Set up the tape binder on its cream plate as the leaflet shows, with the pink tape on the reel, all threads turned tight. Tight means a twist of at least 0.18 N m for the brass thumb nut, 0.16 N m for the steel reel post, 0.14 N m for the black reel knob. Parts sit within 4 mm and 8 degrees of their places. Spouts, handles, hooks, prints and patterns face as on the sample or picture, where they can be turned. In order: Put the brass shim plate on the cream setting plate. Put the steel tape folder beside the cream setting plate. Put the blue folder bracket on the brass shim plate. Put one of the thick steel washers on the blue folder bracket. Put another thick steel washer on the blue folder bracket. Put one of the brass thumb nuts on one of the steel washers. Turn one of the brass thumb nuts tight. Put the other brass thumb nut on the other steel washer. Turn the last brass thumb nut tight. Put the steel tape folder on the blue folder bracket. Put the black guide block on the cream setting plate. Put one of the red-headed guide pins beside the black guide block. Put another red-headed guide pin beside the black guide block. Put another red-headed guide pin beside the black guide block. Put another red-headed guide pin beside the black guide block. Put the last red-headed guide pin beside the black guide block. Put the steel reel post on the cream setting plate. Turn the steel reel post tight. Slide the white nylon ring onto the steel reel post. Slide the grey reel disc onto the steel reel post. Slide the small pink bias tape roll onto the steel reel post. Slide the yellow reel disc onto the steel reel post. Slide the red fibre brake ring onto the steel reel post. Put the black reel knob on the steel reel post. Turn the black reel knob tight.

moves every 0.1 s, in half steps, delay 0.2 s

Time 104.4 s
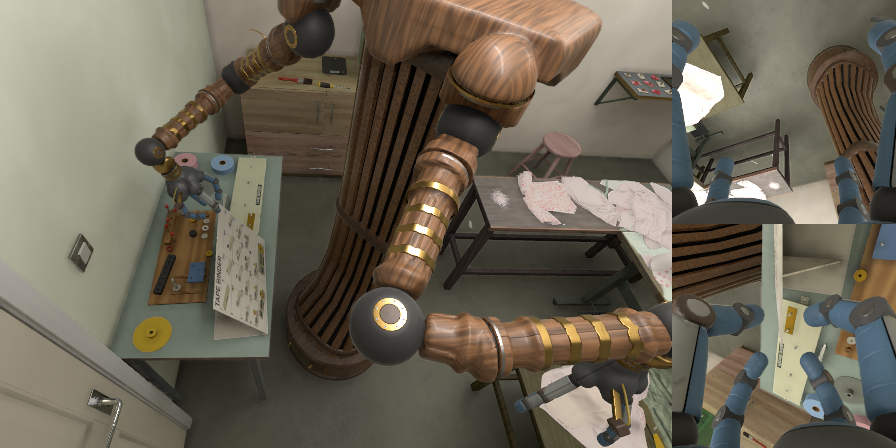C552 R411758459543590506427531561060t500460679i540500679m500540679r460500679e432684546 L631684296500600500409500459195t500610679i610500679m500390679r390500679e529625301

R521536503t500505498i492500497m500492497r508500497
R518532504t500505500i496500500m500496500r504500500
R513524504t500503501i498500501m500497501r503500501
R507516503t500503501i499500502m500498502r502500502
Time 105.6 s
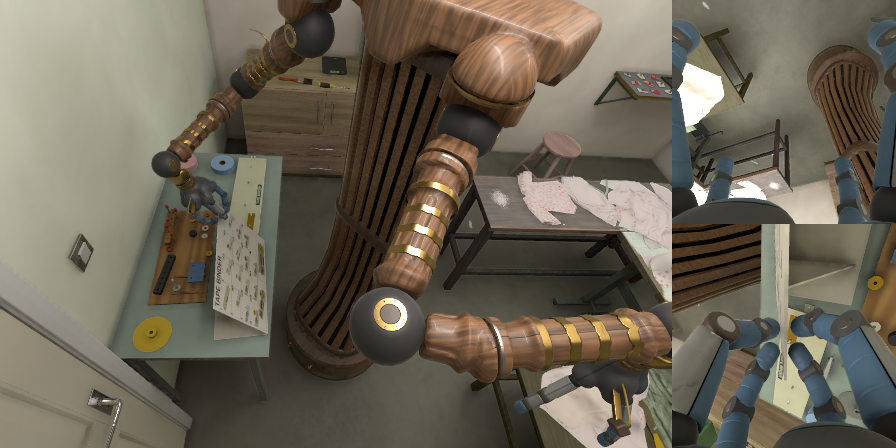C552 R418770460543590506427531561019t500481679i522500679m500520679r480500679e438689546 L631684296500600500409500459195t500610679i610500679m500390679r390500679e529625301

Rt500505500i495500500m500494499r506500499
Ri495500500m500494499r507500499
Rt500500499i494500500m500499499r501500499
Rt500502499i498500499m500497498r503500498
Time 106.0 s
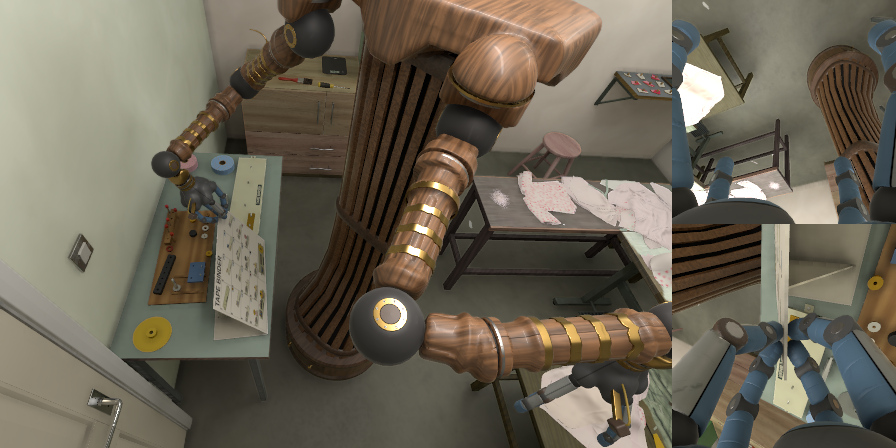C552 R418770460543590506427531561009t500487679i517500679m500515680r486500680e438689546 L631684296500600500409500459195t500610679i610500679m500390679r390500679e529625301

R504500500t500506497i494499496m499492496r507500496
R510500498500502500500t500509496i491499494m499488494r512501494e496500498
R515498496500506500500t500507496i492499495m499489494r511500494e501500498
R516498494500506500500m499490495r510500495
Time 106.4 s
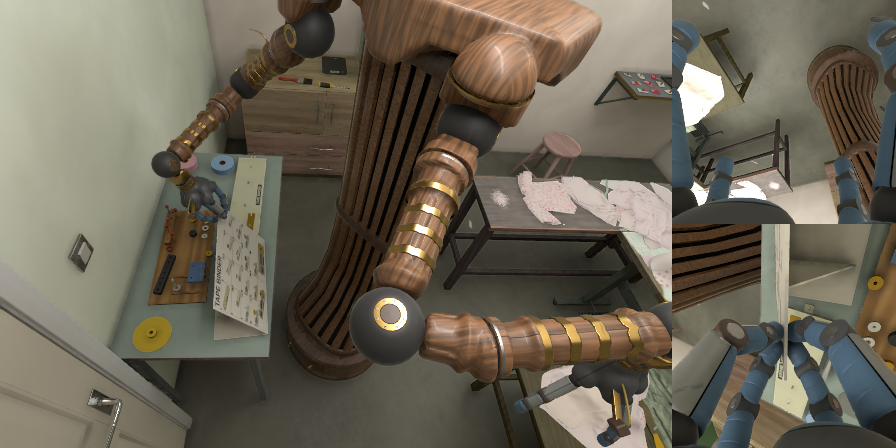C552 R418770460543590506427531561007t500487679i514501679m501514679r487500679e438689546 L631684296500600500409500459195t500610679i610500679m500390679r390500679e529625301

R516498494500508500500t500506497m498490495r509500495
R519498494500508500500i493498496
R519498494500508500500
R517500493500508500500
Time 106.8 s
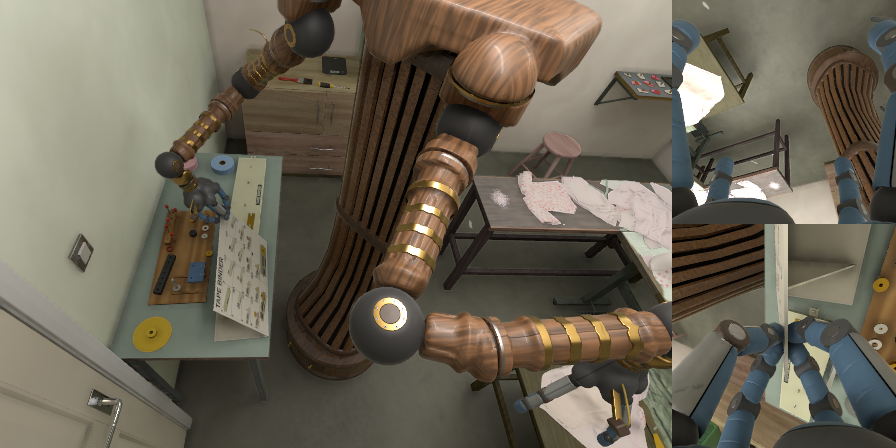C552 R421770458544590504430531564005t500488679i514501678m501513679r488500679e439689546 L631684296500600500409500459195t500610679i610500679m500390679r390500679e529625301

R516500494500506500500
R515498496500506500500
R511498496
R507498499499504502500
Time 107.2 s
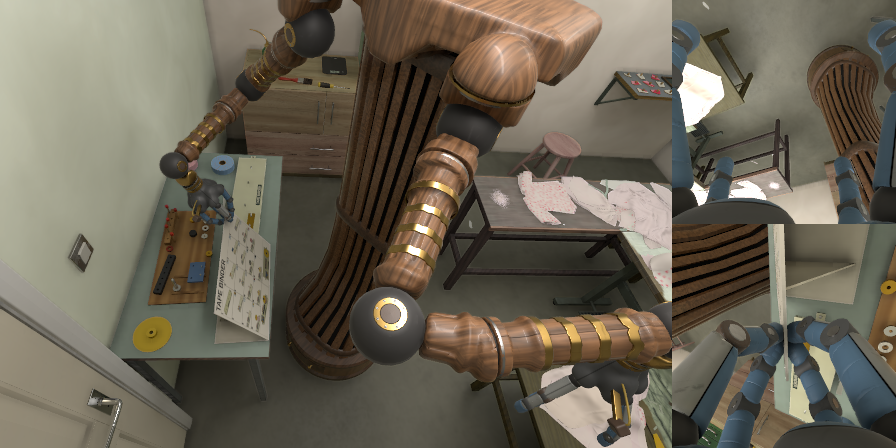C552 R425770457544590502433531568005t500488679i514501678m501513679r488500679e442691547 L631684296500600500409500459195t500610679i610500679m500390679r390500679e529625301

R504498500t500507496i492498496m496489494r510501495
Rt500508495i491498495m496488493r511501494
Rt500509495i490498494m496486492r512500493
hold
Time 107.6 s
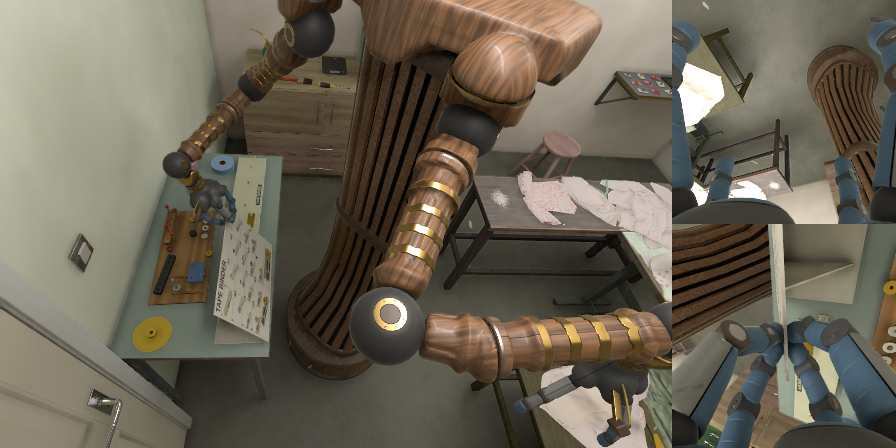C552 R426770456543590501435530570006t500488679i514501678m501513679r489500679e444692547 L631684296500600500409500459195t500610679i610500679m500390679r390500679e529625301

Rt500505497i494499497m498492496r507500496
Rt500501500i499500500m500499500r501500500
R501496503t500499500i501500500m500501500r499500500
Rt500498500i502500500m500502500r498500500
R501496503t500498499i502500499m499502499r498500499
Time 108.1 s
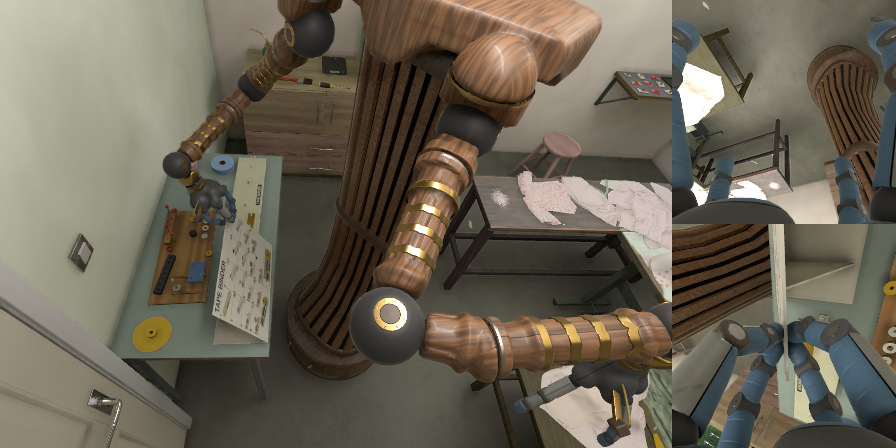C552 R426770456543590501435531570007t500487679i514501679m502514680r488500679e444692547 L631684296500600500409500459195t500610679i610500679m500390679r390500679e529625301

R499496502t500497500i502499500m499502500r497500500
R499494502t500493500i508499500m499507499r492500500
R497488501t500493500m499507499r492500500
R491478500i504500500m499505500
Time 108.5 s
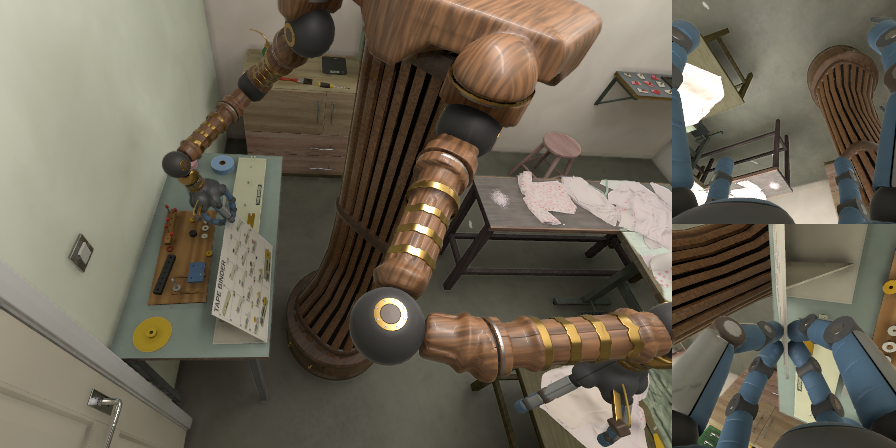C552 R426769456543590501435531570012t500484679i517501679m502516679r485500679e444692547 L631684296500600500409500459195t500610679i610500679m500390679r390500679e529625301

R484464501
R479454501500498500500t500496500i503500500m499503500r496500500e472486498
R470450497499494502500t500491500i508500500m499508500r491500500
R462460491499488506500t500486500i514500500m500514500r486500500
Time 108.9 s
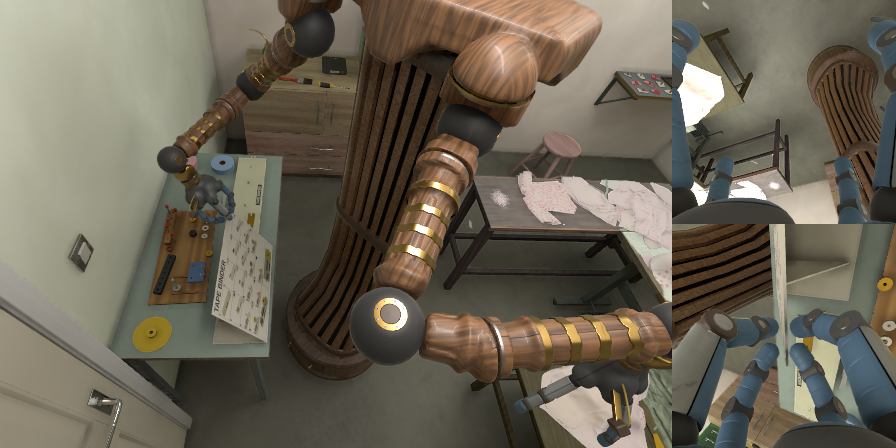C552 R424764456543590501435530570024t500478679i522500679m501522679r479500679e442691547 L631684296500600500409500459195t500610679i610500679m500390679r390500679e529625301

R460488483497482510500t500483500i517500500m500518500r482500500
R458514477496480513500t500482500i519500500m500519500r481500500
R459532475494480513500t500482500i519500500m500519500r481500500
R462542477494480513500t500487500i515500500m500515500r485500500
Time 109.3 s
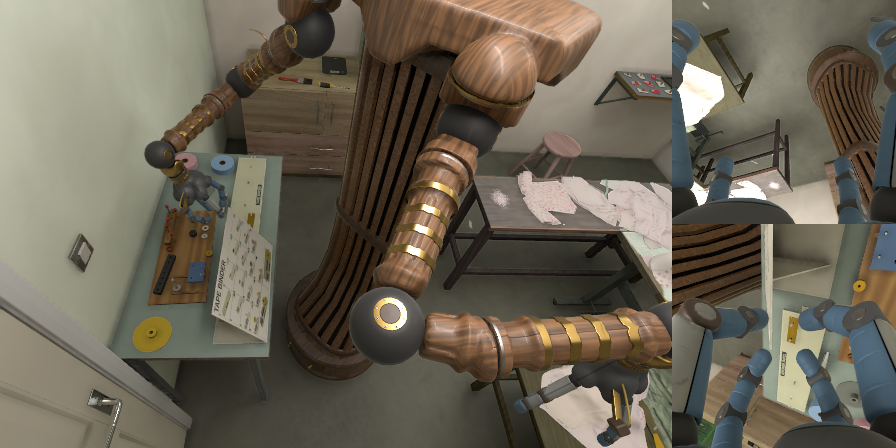C552 R414758453538592504427528562055t500462679i536500678m500537679r464500678e434687545 L631684296500600500409500459195t500610679i610500679m500390679r390500679e529625301

R464548478493480514500e473494474
R466550479493478514500
R466550479493478514500
R468552478491480514500
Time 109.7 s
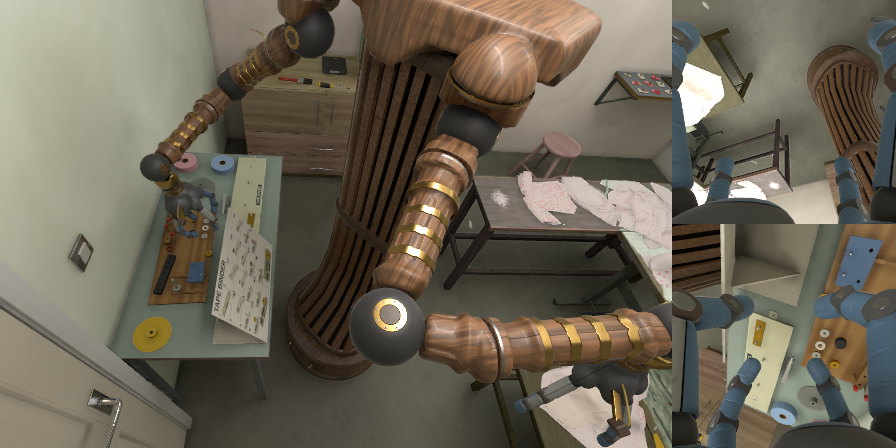C552 R405768447529596505416523548088t500446679i553500678m500553679r447500679e428686539 L631684296500600500409500459195t500610679i610500679m500390679r390500679e529625301

R472552480491480514500e504520473
R476552482491480514500e519532474
R477552482491480514500e515526478
R481552484489478513500
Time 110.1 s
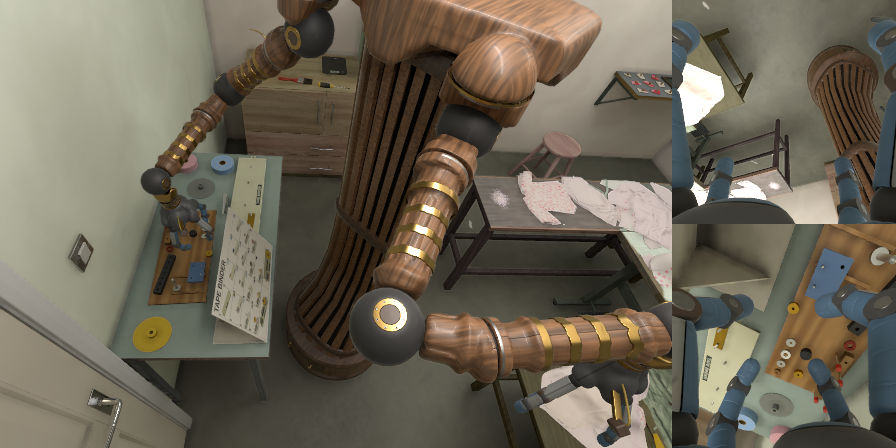C552 R398779442519598504407517533089t500446679i554500678m500554679r446500679e426688533 L631684296500600500409500459195t500610679i610500679m500390679r390500679e529625301

R483554485490478511500
R486556487490480511500
R488558488488480512500
R494556490488480510500e506508492
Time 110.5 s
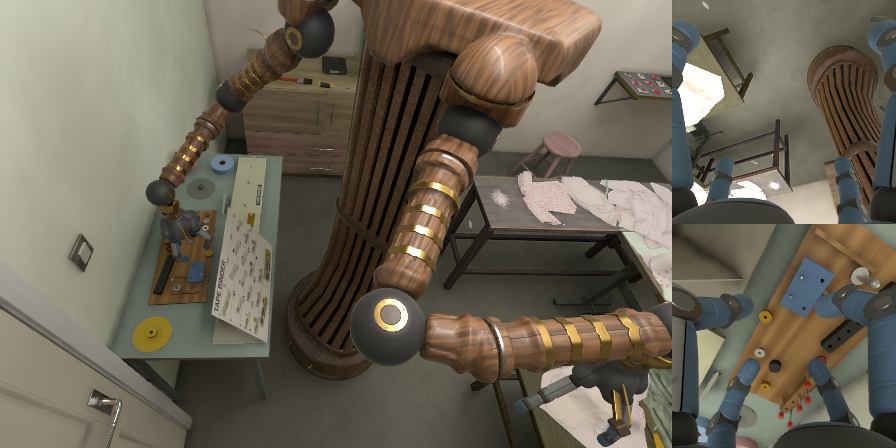C552 R393792438511599499402511516089t500446679i554500678m500554679r446500679e428692529 L631684296500600500409500459195t500610679i610500679m500390679r390500679e529625301

R498548495488480510500e504504495
R499538497487480509500
R501528498487480509500
R502520501490482506500
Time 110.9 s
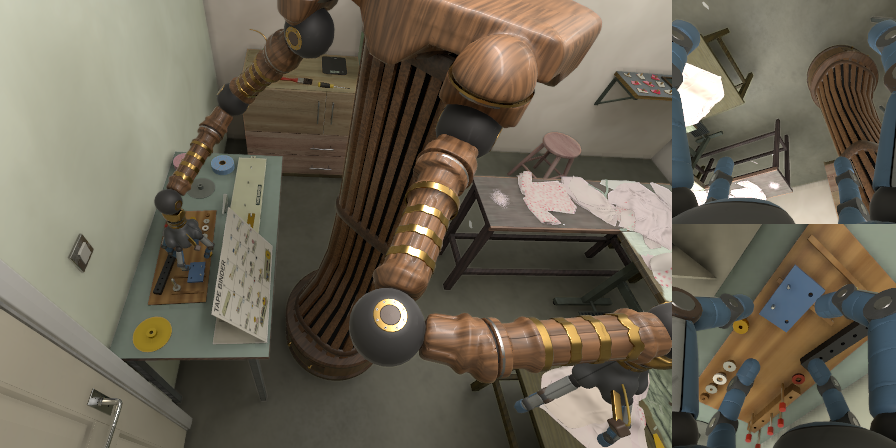C552 R391804435505600492400505499089t500446679i554500678m500554679r446500679e429694528 L631684296500600500409500459195t500610679i610500679m500390679r390500679e529625301

R502508501494490504500
hold
hold
R503518499t500498500i502500500m500502500r498500500
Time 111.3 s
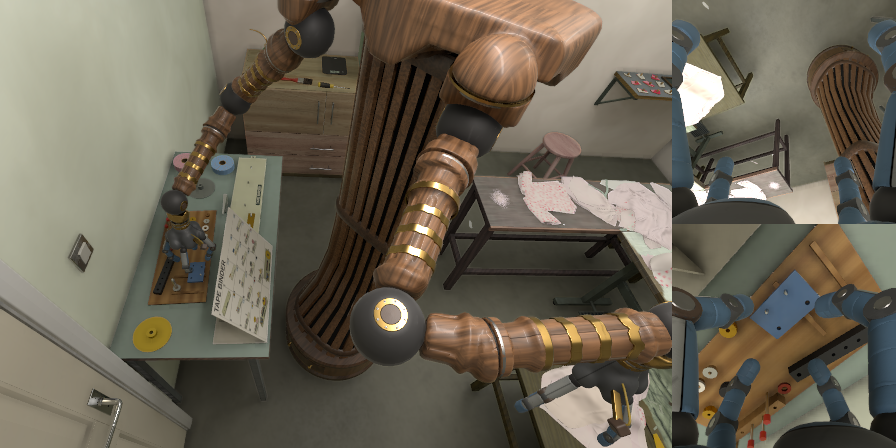C552 R391807435502599487401501489089t500446679i554500678m500554679r446500679e431694529 L631684296500600500409500459195t500610679i610500679m500390679r390500679e529625301

R503536495t500497500i503500500e518526473
R503550493501498503500m500502500r498500500e531540464
R503556493e525534461
R503550493e525530461
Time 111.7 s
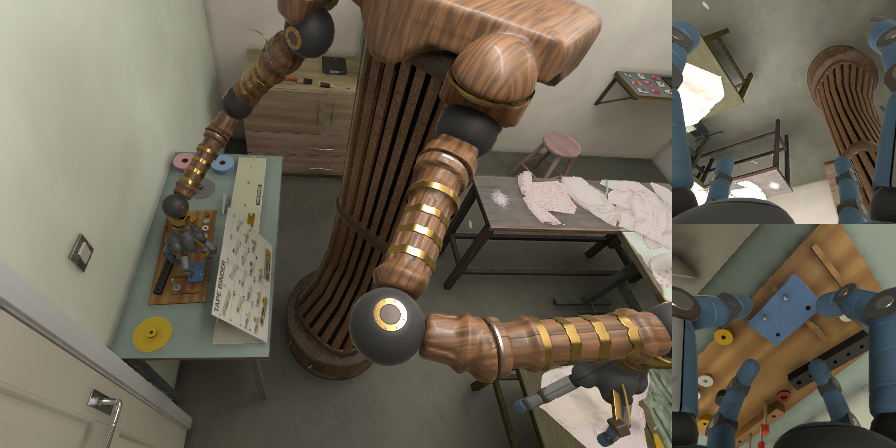C552 R391811434502599486401501489091t500444679i555500678m500556679r445500679e433697527 L631684296500600500409500459195t500610679i610500679m500390679r390500679e529625301

R502538496e530530466
R501526498e520520476
R500514500e507508486
R501506503
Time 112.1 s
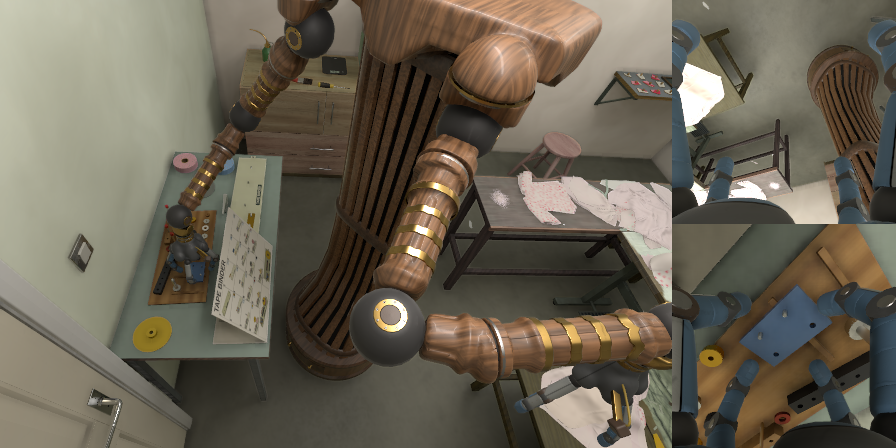C552 R391823432502599487401500488094t500443679i557500678m500556679r444500679e440704520 L631684296500600500409500459195t500610679i610500679m500390679r390500679e529625301

hold
hold
Rt500503500i498500500m500497500r502500500
Rt500505500i496500500m500495500r504500500
Rt500505500
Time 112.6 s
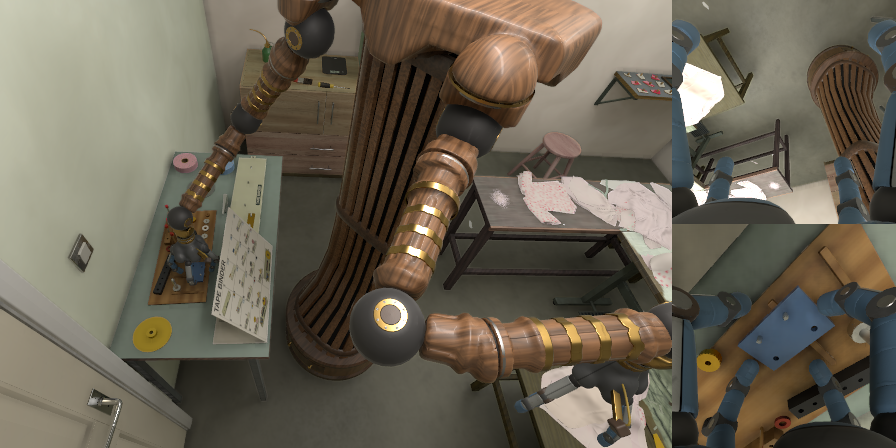C552 R391825432501599487401500488094t500443679i557500678m500556679r444500679e441705518 L631684296500600500409500459195t500610679i610500679m500390679r390500679e529625301

Rt500505500i496500500m500495500r504500500
Rt500505500i496500500m500495500r504500500
Rt500505500i496500500m500495500r504500500
Rt500505500i496500500m500495500r504500500
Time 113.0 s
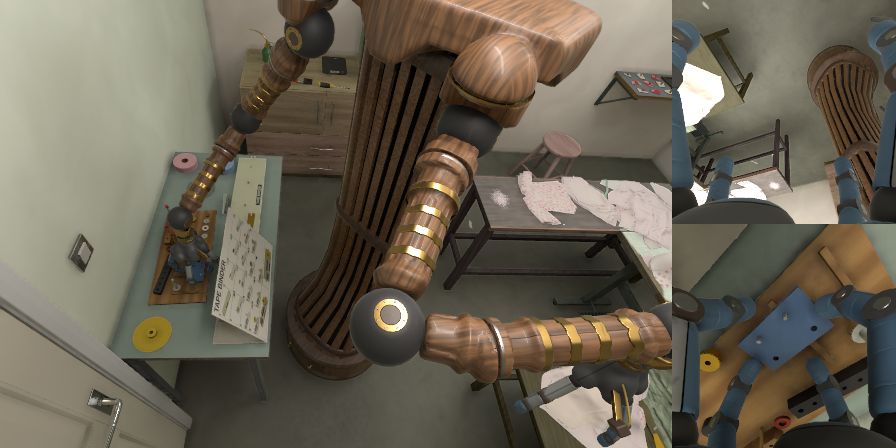C552 R391825432501599487401499488082t500449679i553500678m500551679r448500678e441705518 L631684296500600500409500459195t500610679i610500679m500390679r390500679e529625301

Rt500505500i496500500m500495500r504500500
Rt500505500i496500500m500495500r504500500
Rt500505500i496500500m500495500r499500500
Rt500505500i501500500m500495500
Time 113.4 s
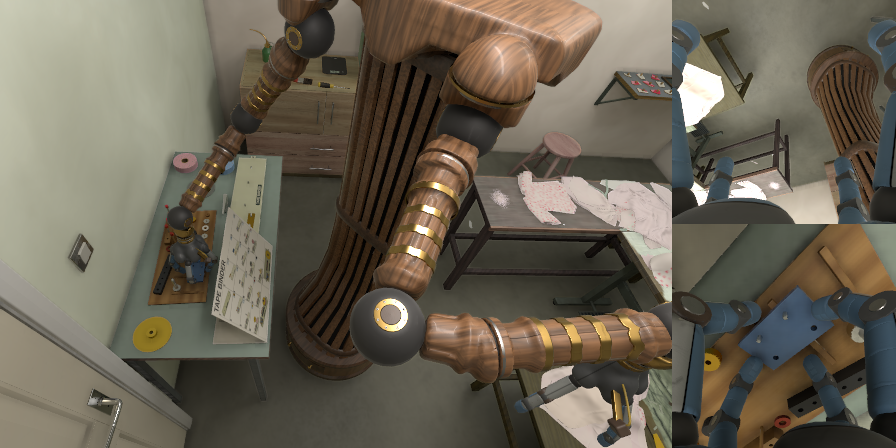C552 R391824432501599487401499488070t500456679i549500679m500545679r451500679e441705518 L631684296500600500409500459195t500610679i610500679m500390679r390500679e529625301

Rt500505500i501500500m500495500
Rt500505500i501500500m500495500
Rt500505500m500495500
Rt500505500m500495500
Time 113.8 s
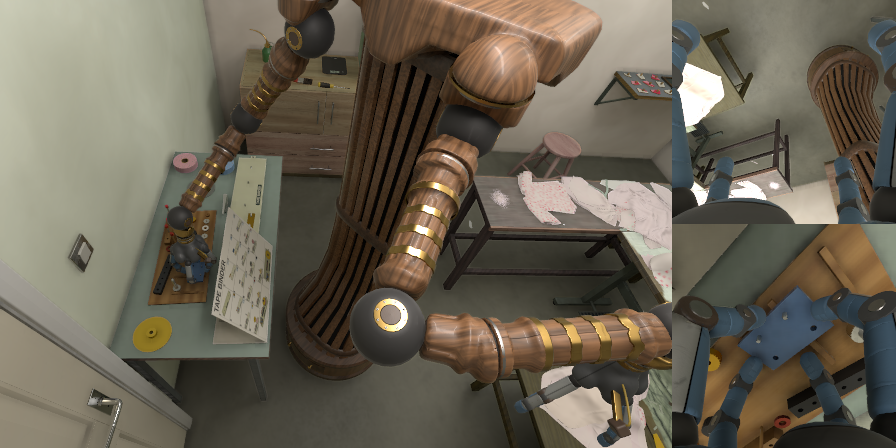C552 R391824432501599487401499488058t500462679i549500678m500539679r450500679e441705518 L631684296500600500409500459195t500610679i610500679m500390679r390500679e529625301

Rt500505500m500495500
Rt500505500m500495500
Rt500505500m500495500
Rt500505500m500495500
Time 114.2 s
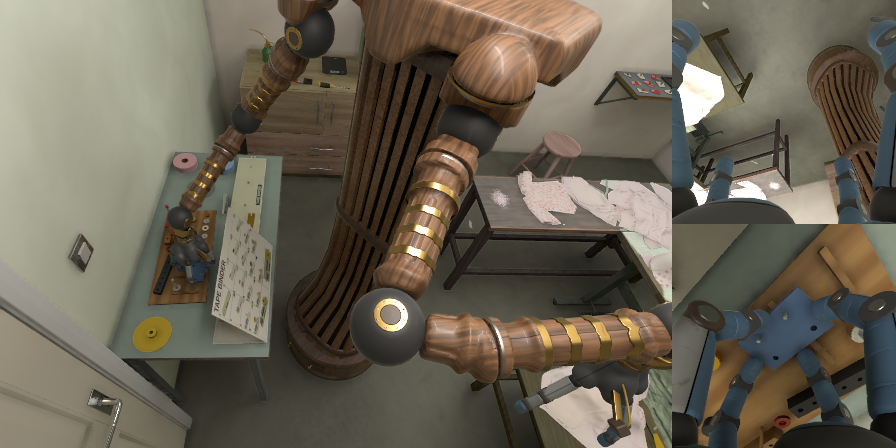C552 R391824432501599487401499488046t500468679i549500678m500534679r450500679e441705518 L631684296500600500409500459195t500610679i610500679m500390679r390500679e529625301

Rt500505500m500495500
Rt500505500m500494500
Rt500505497i492500498m500492496r507500498
Rt500511494i484500495m500484491r516500495
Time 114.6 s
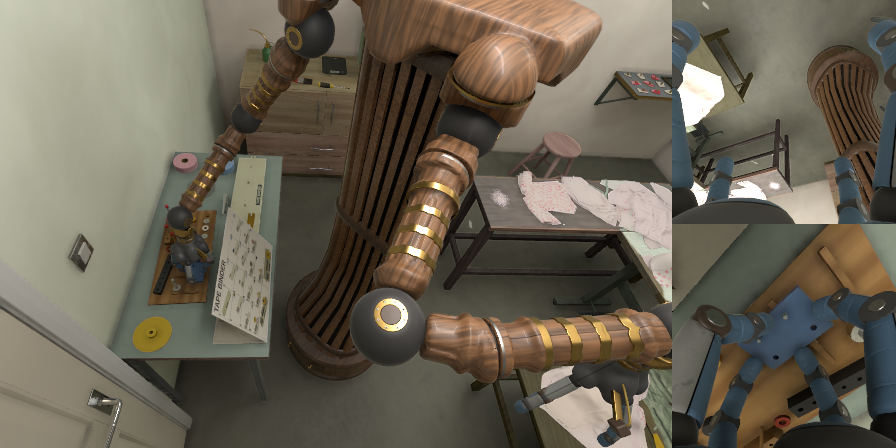C552 R391824432501599487401499488039t500472680i549500679m500531680r450500679e441705518 L631684296500600500409500459195t500610679i610500679m500390679r390500679e529625301

Rt500516491i477500492m500477487r523500492
hold
hold
hold
hold
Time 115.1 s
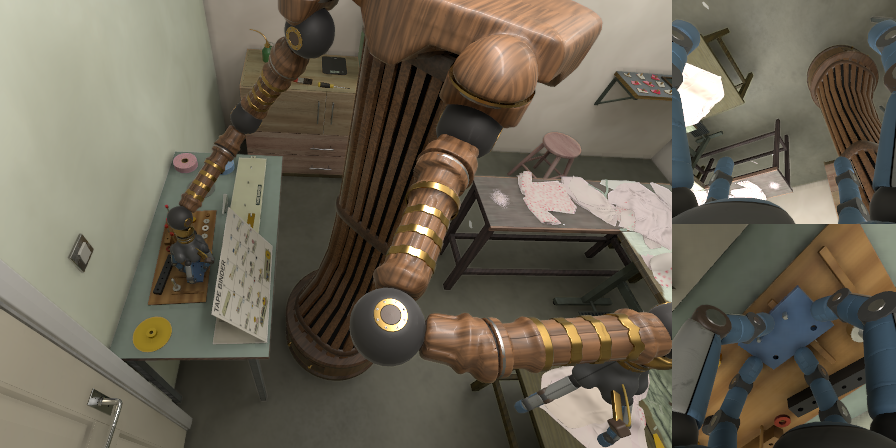C552 R391824432501599487401499488039t500473679i549500679m500531679r451500678e441705518 L631684296500600500409500459195t500610679i610500679m500390679r390500679e529625301

R501486503
R500468509498496499500
R498456523500482500500t500515492r506500499
R496450540502462501500
R490456562502442501500t500514493i489499496m503480490r502500500
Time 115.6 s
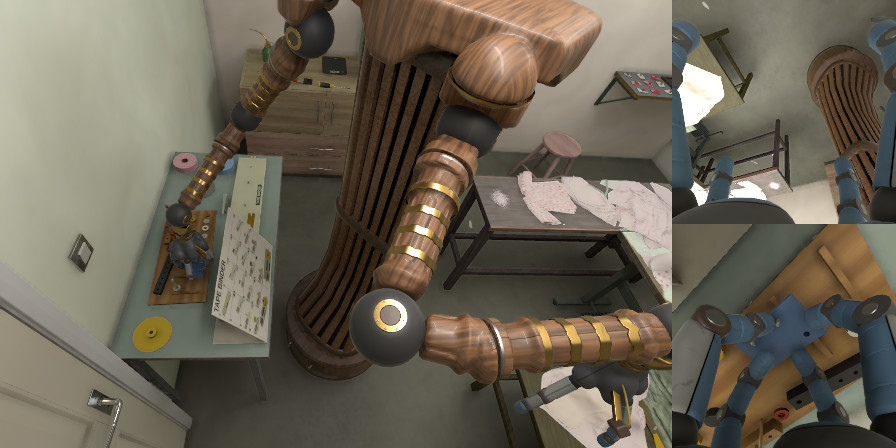C552 R391820433502599487401500485039t500473679i538501676m496531679r472500671e440704521 L631684296500600500409500459195t500610679i610500679m500390679r390500679e529625301

R486470580502428501500t500505499i496500500m500494499e442434552
R485482586503424499500t500488508i513500508m500516511r489500507
R490492557503452499500t500491508i510500508m500513511r491500507
R496498518501484498500t500494506i507500506m500509508r493500506
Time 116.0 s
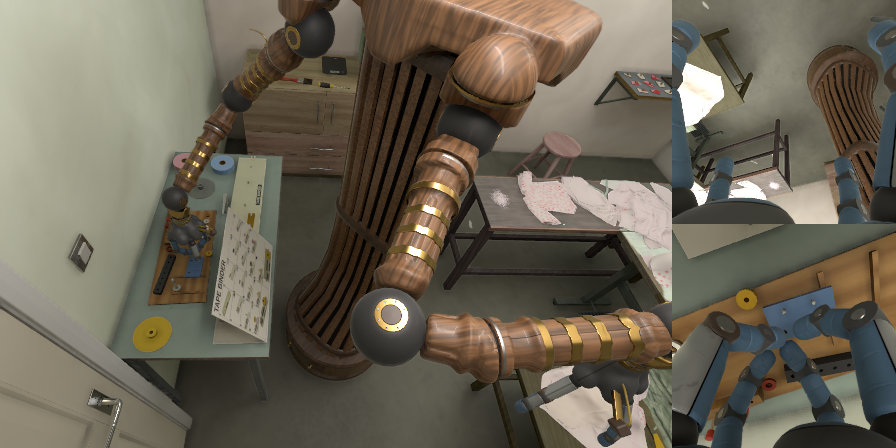C552 R389812447505599490418498443000t500489672i526500671m500507669r473500672e432693532 L631684296500600500409500459195t500610679i610500679m500390679r390500679e529625301

R502498501t500502502i499500502m500500503r501500502
Rt500505500i496500500m500496500r504500500
Rt500506500i495500500m500495500r505500500
Rt500506500i495500500m500494500r505500500
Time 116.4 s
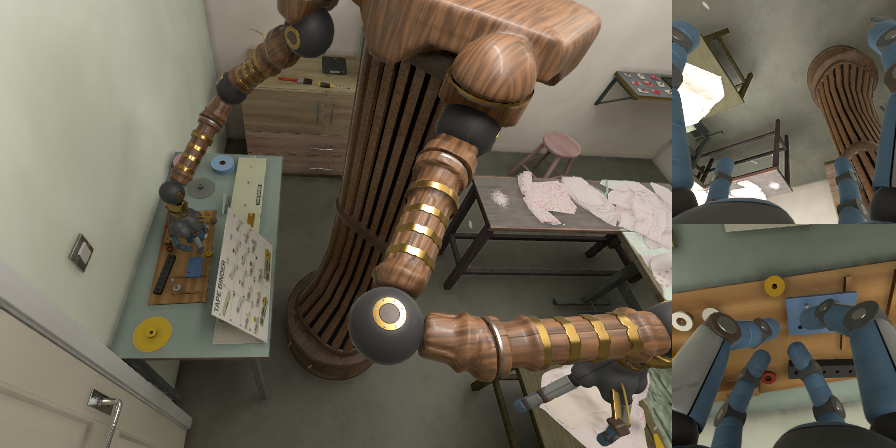C552 R388811452507599492427499431018t500481679i535500679m500519679r465500679e428688536 L631684296500600500409500459195t500610679i610500679m500390679r390500679e529625301

Rt500506500i495500500m500495500r505500500
Rt500506500i495500500m500494500r505500500
Rt500506500i495500500m500494500r505500500
Ri495500500m500494500r505500500
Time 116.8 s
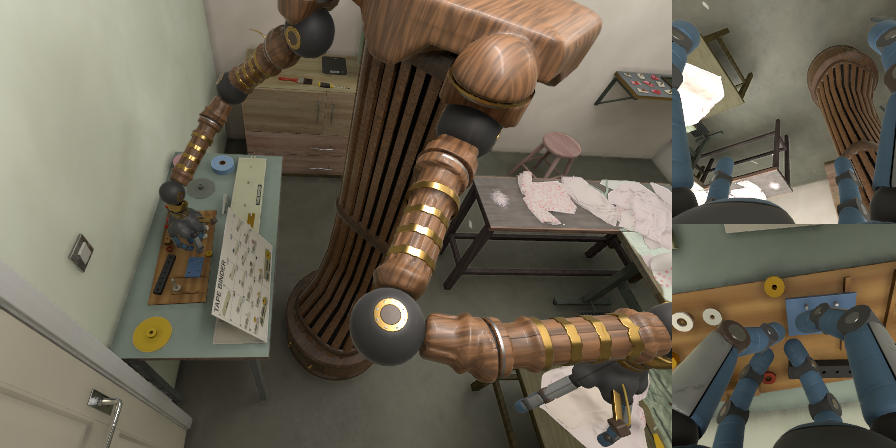C552 R388811452507599492427500431006t500488679i530500679m500514679r470500679e428688536 L631684296500600500409500459195t500610679i610500679m500390679r390500679e529625301

Ri494500500m500495499r505500500
Rt500502499i494500500r505500500
Rt500490501i491500500m500506499r509500500
R502496501t500488500i498500500m500511499r502500500e506508496
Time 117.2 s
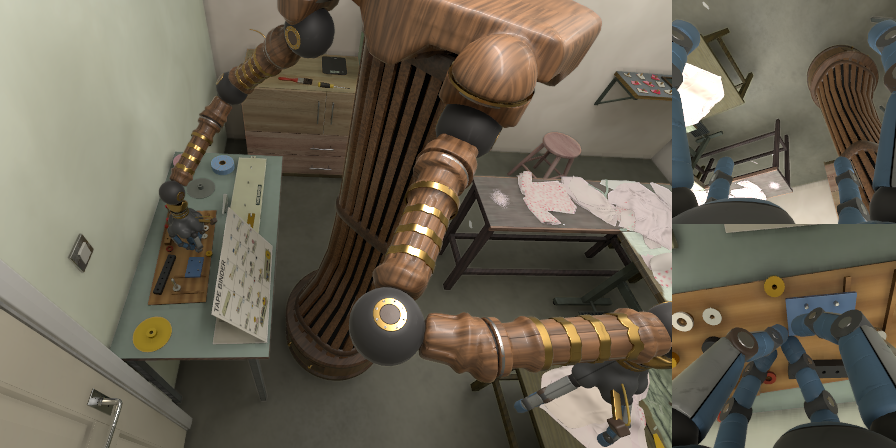C552 R388811452507599492427500431000t500492680i523500679m500509680r476500679e428688536 L631684296500600500409500459195t500610679i610500679m500390679r390500679e529625301

R502494501t500486500m500511499e514512498
R502492501t500494498e516514499
R501490503500502500500t500500499i500500499m500502500r501500500e516512499
R502490501500508500500t500497499i505500500m500505500r496500500
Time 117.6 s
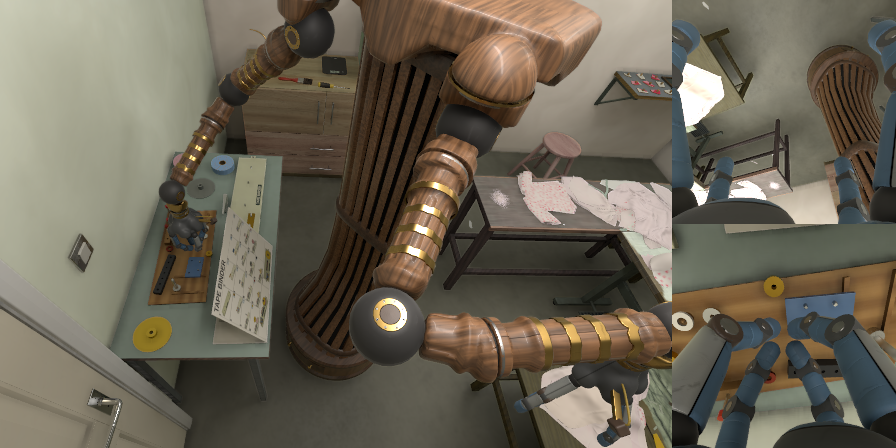C552 R388811452507599492427500431019t500480680i519500679m500518679r480500679e430689536 L631684296500600500409500459195t500610679i610500679m500390679r390500679e529625301

R501490498502510501500t500491500i510500500m500510500r491500500
R502490496502512501500t500485500i516500500m500516500r485500500
R501492494501512503500t500483500i518500500m500519500r482500500
R501494494499512502500t500482500i519500500m500519500r481500500
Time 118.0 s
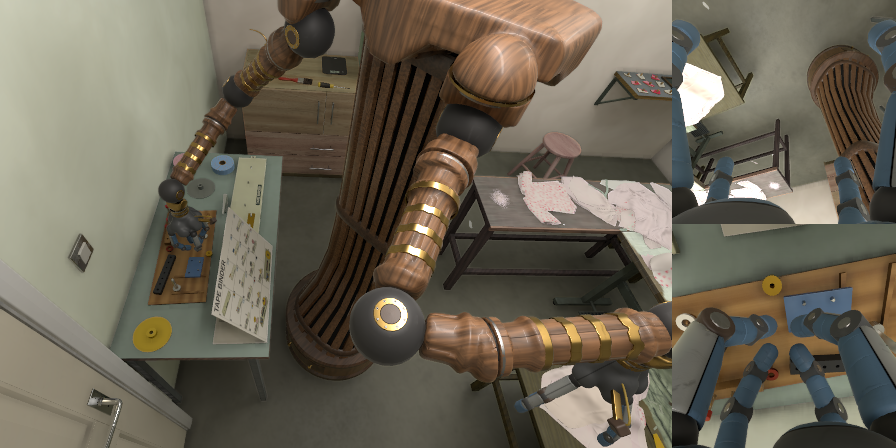C552 R388809451506599492423500436031t500474679i525500679m500525678r475500679e433691536 L631684296500600500409500459195t500610679i610500679m500390679r390500679e529625301

R502496492500512500500t500482500i519500500m500519500r480500500
R502496492502512501500t500482500i519500500m500519500r480500500
R502496492502512501500t500482500i519500500m500519500r481500500
R502496492502512501500t500486500i515500500m500515500r485500500
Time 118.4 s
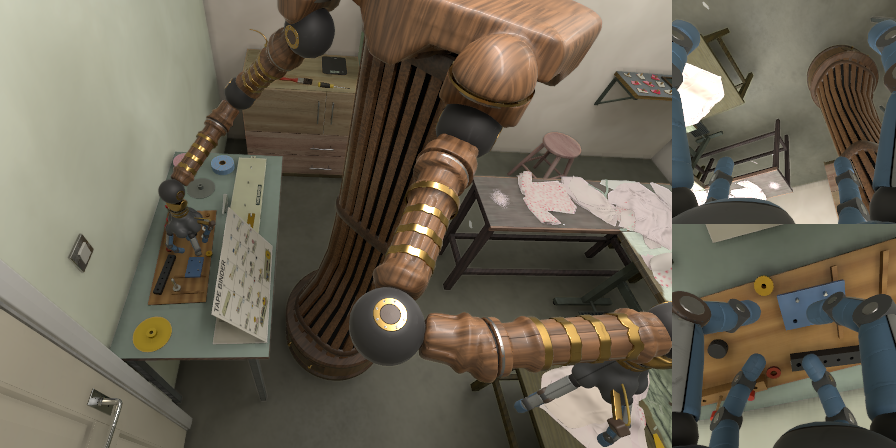C552 R388808450505600492418499442070t500454679i544500679m500544678r456500679e434693536 L631684296500600500409500459195t500610679i610500679m500390679r390500679e529625301

R502498492500510500500t500492500
R502498492500510500500
R502498492502512501500
R502498492501512503500
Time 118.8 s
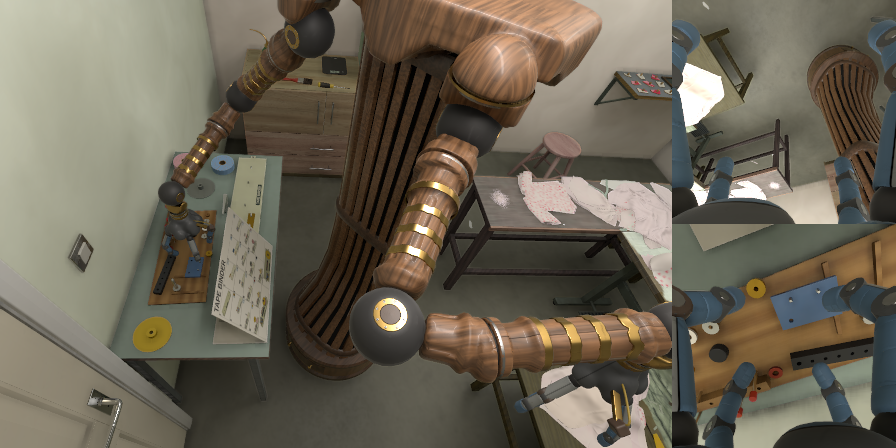C552 R388807447504600492413500451108t500436679i563500679m500564678r436500679e435695534 L631684296500600500409500459195t500610679i610500679m500390679r390500679e529625301

R502498492501512503500
R502498492500512500500
R503498490500510500500
R502498492502510501500
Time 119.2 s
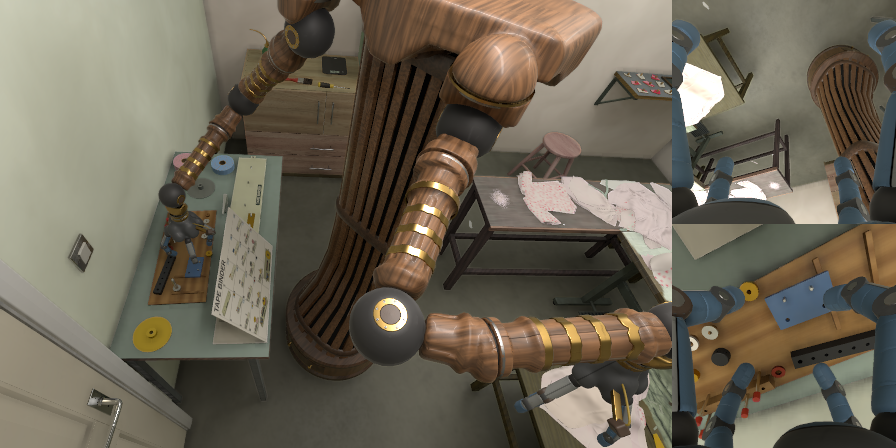C552 R388807445503600493409500459109t500435679i564500679m500564678r435500679e437697533 L631684296500600500409500459195t500610679i610500679m500390679r390500679e529625301

R500498491502512501500
R500498491500512500500
R502500492500512500500
R503500495502512501500
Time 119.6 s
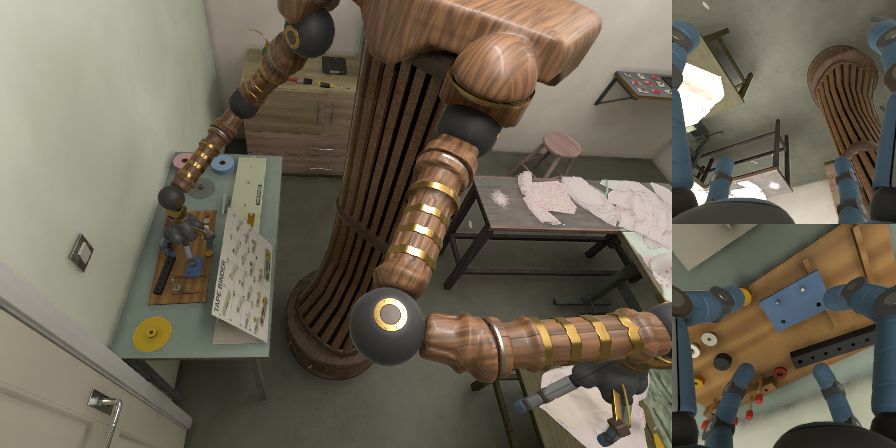C552 R388807443502600494405500467109t500435679i564500679m500564678r435500679e438698530 L631684296500600500409500459195t500610679i610500679m500390679r390500679e529625301

R501500494502512501500
R502500492502512501500e497504488
R502500492502512501500
R502500492500510500500
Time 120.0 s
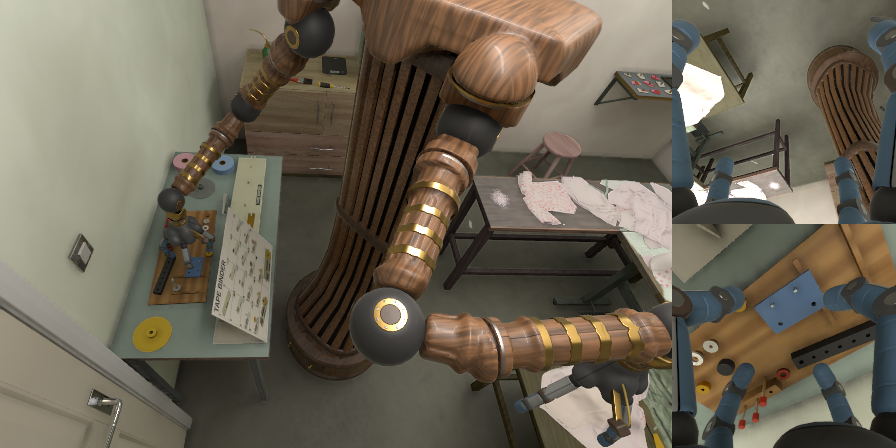C552 R388807441501600494403500475109t500435679i564500679m500564678r435500679e439700528 L631684296500600500409500459195t500610679i610500679m500390679r390500679e529625301

R502502492500510500500
R501502494502512501500
R500502496502512501500
R501502498499512502500
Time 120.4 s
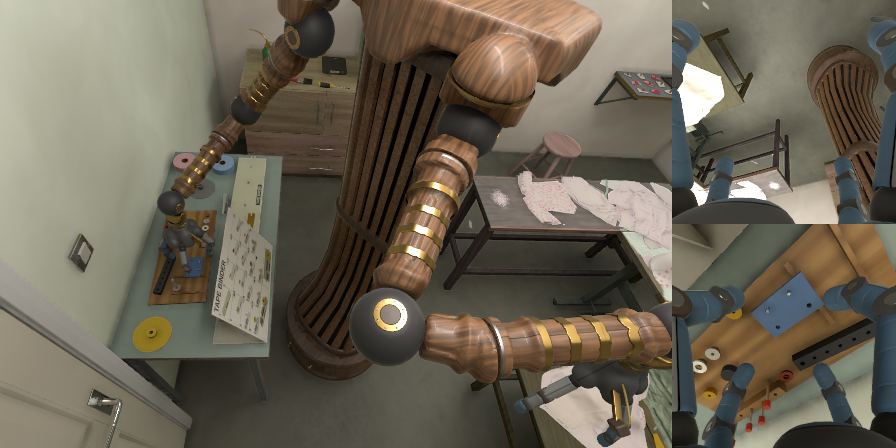C552 R388808439501600495401500485109t500435679i564500679m500564678r435500679e440702526 L631684296500600500409500459195t500610679i610500679m500390679r390500679e529625301

R502502501499510502500
R502500501500506500500
hold
hold
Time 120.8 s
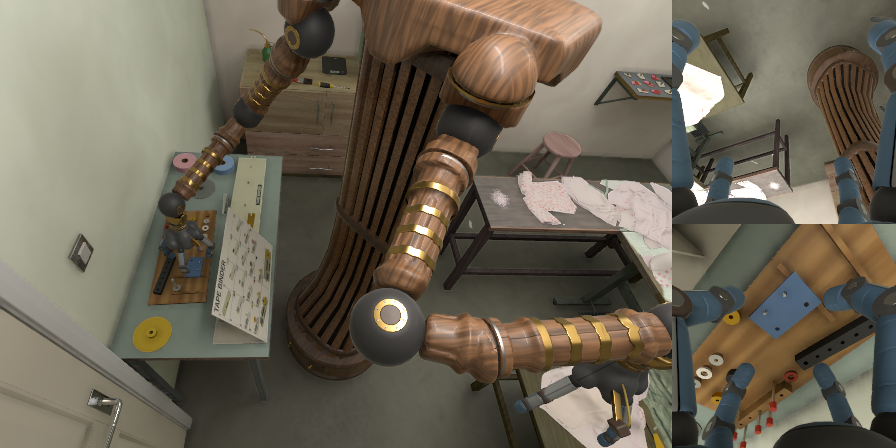C552 R388808438500600496400500493109t500435679i564500679m500564678r435500679e442703524 L631684296500600500409500459195t500610679i610500679m500390679r390500679e529625301

R501502503
R501518503
R502538501502500501500
R503554499
